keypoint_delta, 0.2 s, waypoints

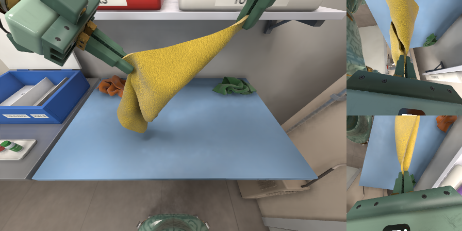R 117 38 230, -13 95 30, -62 -31 72, 3. L -88 106 217, 68 72 11, 17 -31 94, 5. Base. Head 0 50. Camera 1229, 0 77 64, 100 0 0

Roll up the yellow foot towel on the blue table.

R500508489492496509502497505 L498478492486512504487510513
